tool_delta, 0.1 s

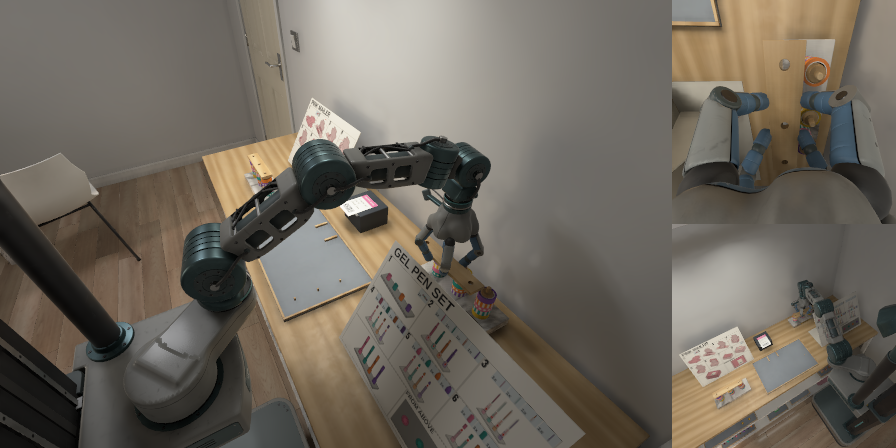R 238 603 583, 0 100 0, 95 0 -32, 59, tips 0 -38 158, 40 0 157, 0 41 158, -38 0 157. Base. Camera 757, -3 64 77, 100 5 0

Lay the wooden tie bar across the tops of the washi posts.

R498506500500500500485t500514496i479500493m503479493r518500494
